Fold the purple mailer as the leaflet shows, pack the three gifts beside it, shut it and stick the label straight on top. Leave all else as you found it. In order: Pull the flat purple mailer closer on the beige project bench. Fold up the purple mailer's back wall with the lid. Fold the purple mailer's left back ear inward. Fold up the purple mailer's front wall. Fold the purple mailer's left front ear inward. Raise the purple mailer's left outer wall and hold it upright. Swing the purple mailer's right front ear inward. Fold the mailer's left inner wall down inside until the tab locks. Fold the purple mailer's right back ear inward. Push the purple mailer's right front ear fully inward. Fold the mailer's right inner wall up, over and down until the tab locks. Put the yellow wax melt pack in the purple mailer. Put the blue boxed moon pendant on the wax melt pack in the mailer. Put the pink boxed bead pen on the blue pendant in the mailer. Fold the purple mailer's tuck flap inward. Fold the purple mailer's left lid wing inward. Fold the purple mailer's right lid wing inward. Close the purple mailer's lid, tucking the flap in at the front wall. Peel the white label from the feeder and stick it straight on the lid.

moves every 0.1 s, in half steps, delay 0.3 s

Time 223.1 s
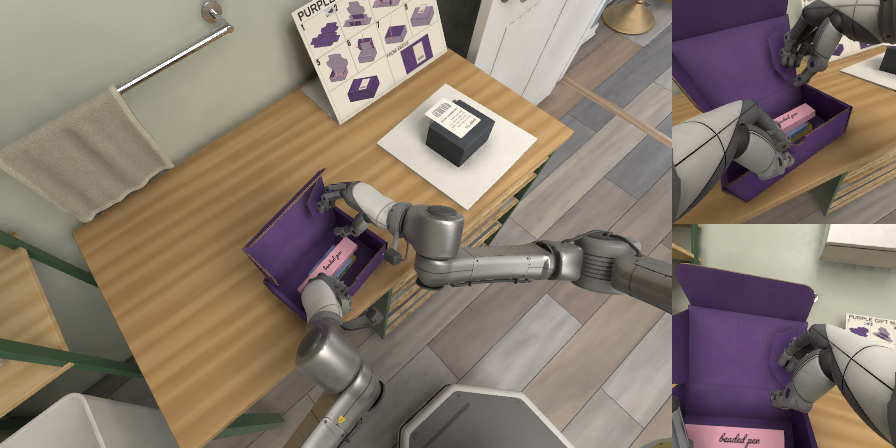C563 R475674340435576506455455577039t514523634i525578635m506578635r489579632e603677309 L480693305532592523557501418000t517459633i524444634m508447634r489450629e438655193

Lt496467484m499511494
L501512499t495467484i498515493m500510495
R511498497500496500500i500501500e515494511 Lt495467484m502508496
R533498487497492500500m501501501e541490518 Lt495467484i497514493
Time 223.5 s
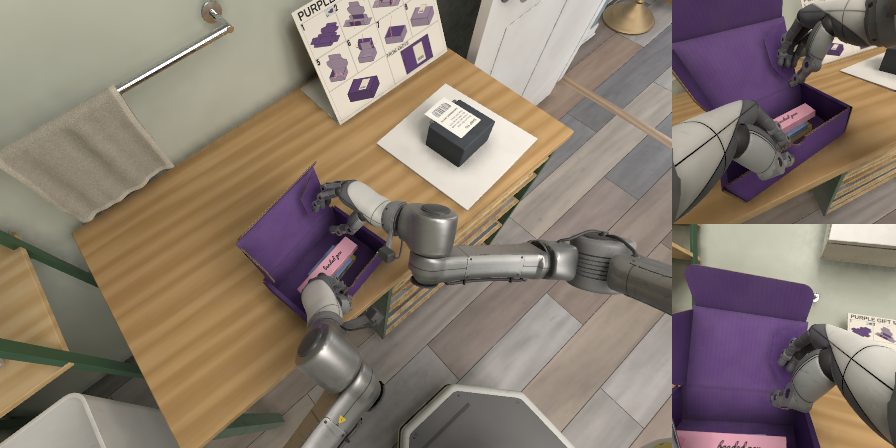C563 R474675341435575506455455577039t514523634i525578636m506578635r489579632e602677309 L480693305532592523557501418000t517459633i524444635m503448634r489450629e438655193

R552498488490484502500m500501500e565482527 Lt495467484i496513494m498511494
R561500496483478501500 Lt495467484m499510494
R559502513479474500500 L503510500t495467484i497514494m499511494
R555502528476470500500i500501499 L501506499t495468484i497516493
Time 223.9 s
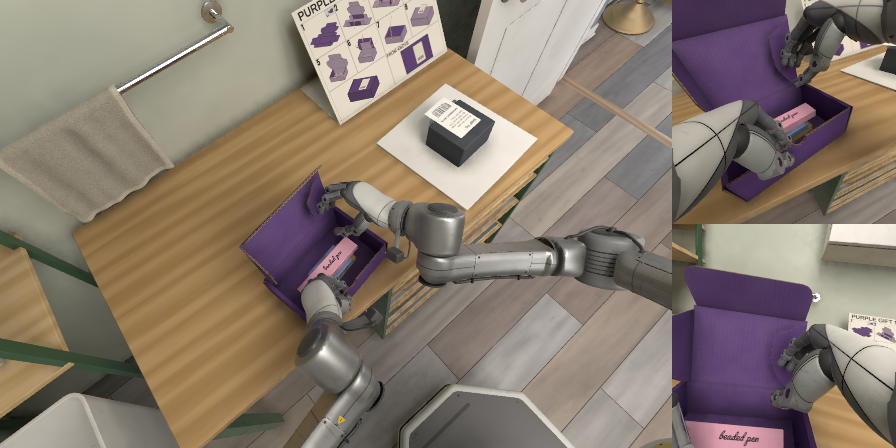C563 R480675338434575500451457575039t514523634i525578636m507579636r489579632e609676312 L480693304532592523557501418000t517459633i525444635m507448635r489450629e438655193

R547500540475470501500 L501502499t494468484m503507496
R539496549475470501500 L501498499499502501500t494468484
R534492555480478501500i500499500 L496496496499506501500t494468484i499518491m503508496
R530490557486486501500 L490496493500512500500t493469484i500520490m501510494
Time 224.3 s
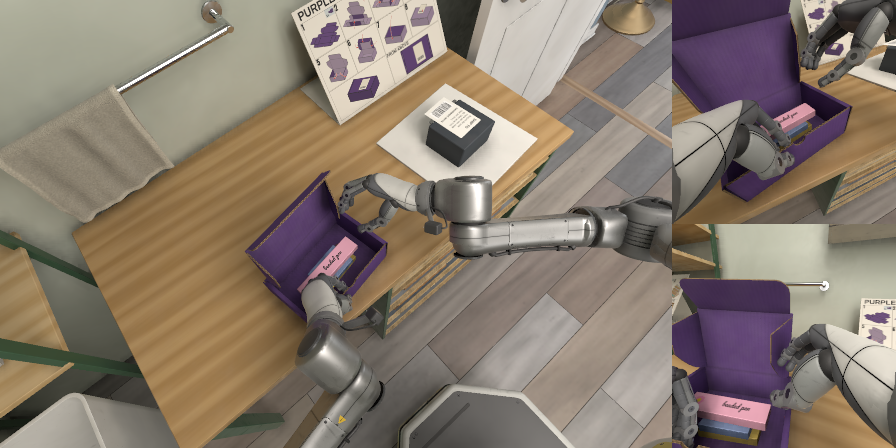C563 R491675342436573476436468570040t514523634i525579635m506579635r489579632e625662324 L480693305533592523557500417000t517458633i522444635m503448635r488450629e438655193

R520492543 L487496491500516500500t493469485i499518491m500511494
R511494524 L487496491500518500500t494468484i497516492
R504498504500498500500 L485496489500518500500t493468484i498517492m498512493
L485496489500518500500t493468484
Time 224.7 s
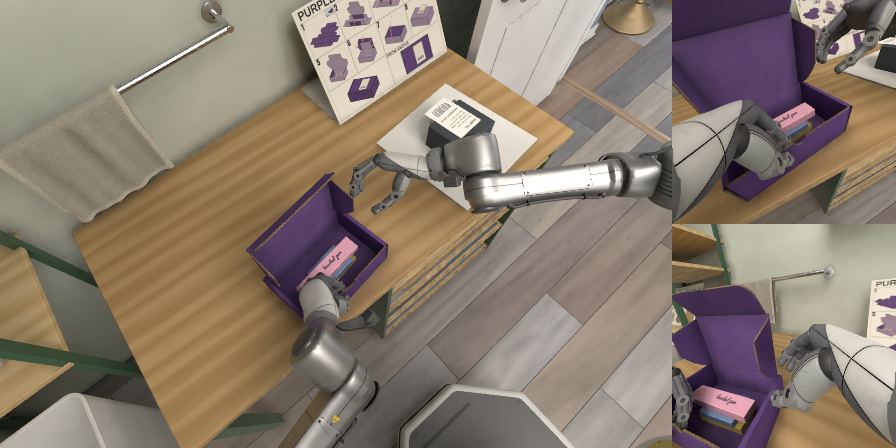C563 R496674352439569461429475565039t514523634i525578635m506579635r489579632e631643336 L479693304534592520551500414000t517458633i523444635m508447635r489450629e435652191

R500498497 L488498492500514500500t493468484i497514493r500502499
Lt493468484i495512494m503509495
Lt493468484
Lt493469484i496514494
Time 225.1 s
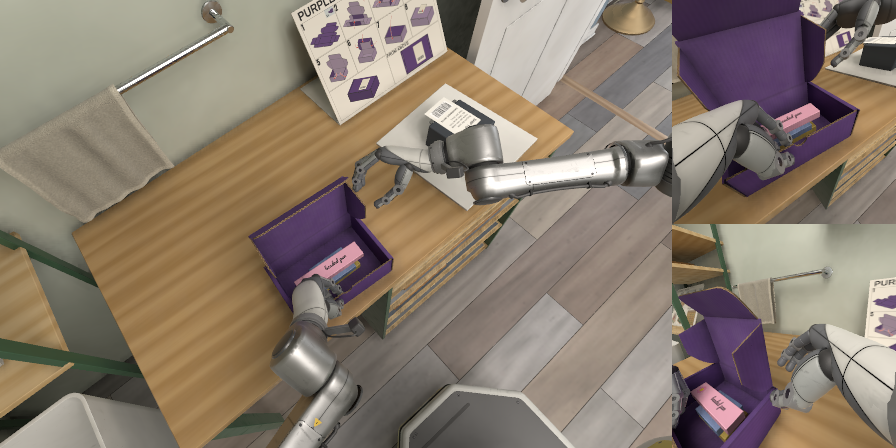C563 R497674353440569460428475565039t514523634i525578635m506579635r489579632e632641337 L476693302535592516540500408000t517459633i527444635m502447635r488449629e432646189

Lt493469485i497516493m499512494
Lt493469485
L500498497t493469485i496515493m497512493
R498500496 L498498496t493469485i498516493r501504498
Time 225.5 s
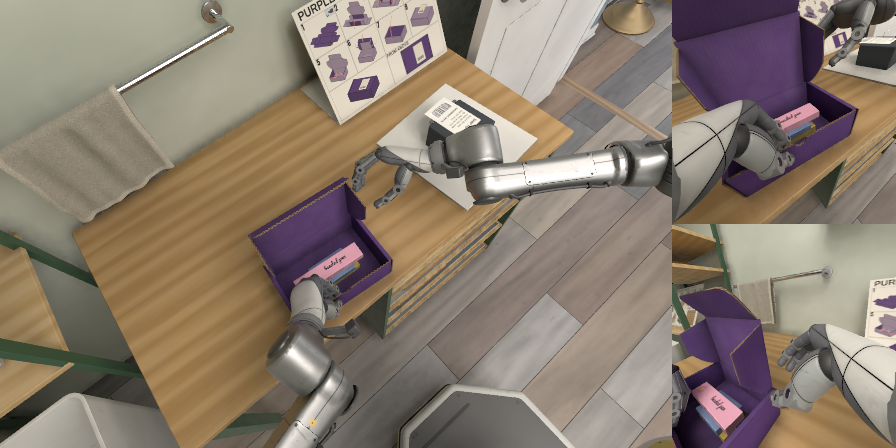C563 R497674353440569460428475565039t514523634i525578635m506579635r489579632e632641337 L476693302535592515539500408000t517458633i525444635m508446635r488449629e432646189

Lt493469485i498516492
Lt493469484i497515492
Lt493468484i496512494r500503498
Lt493469485i499516492
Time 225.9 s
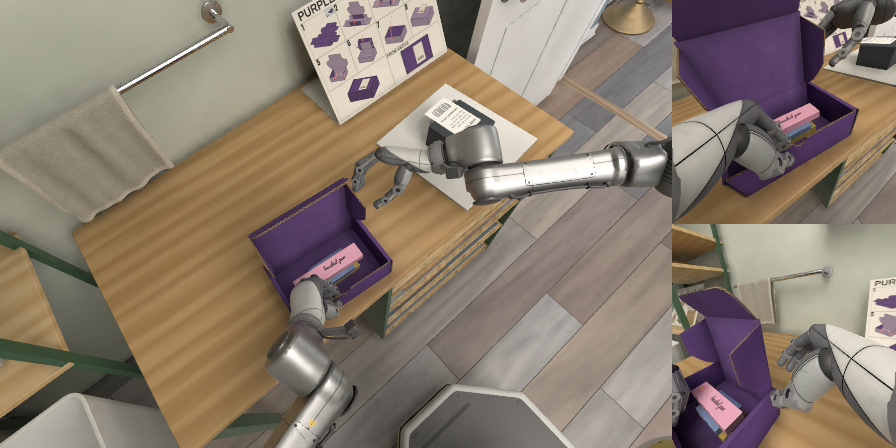C563 R496674353440569460428475565039t514523634i525578635m506579635r489579632e631641336 L475693302535592515539500408000t517459633i526444635m508447635r489449629e432646188

R501494499501500496500t500498499i500502500m500501500r500501500 Lt495476490i500515493m498509495r500503499
R506480505509496478500t499495499i500505500m500504500r500505500 L500496497500496500500t497492498i497505498m499503499r500501500
R511464515519492458500t499492500i500508500m500508500r500508500 L501494496500494500500t500500499i495500500m501500500r500499500
R514452521526486448500t498490500i500510500m500510500r500510500 L503492494500492500500t500500499i496499500m501499500
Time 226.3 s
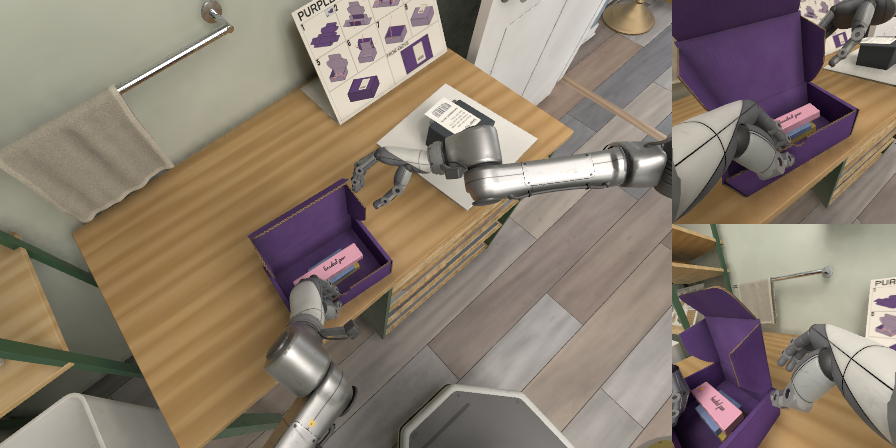C563 R496674353440570460428475565040t514523634i525578635m506579635r489579632e631641337 L475693302535592515539500408000t517459633i526445634m507447635r489449629e432646188

R512452522527482449500t499492500i500508500m500508500r500508499 L503492494500492500500t500500499m501499499r500499500
R507452522526472456500 L503494494500492500500i499499500m500499500r500499500
R500456524525462463500 L501494496500492500500t500501500i499497500m500497500r500497500
R491458522524452473500 L501494496500492500500t499506500i500492500m500491500r500492500
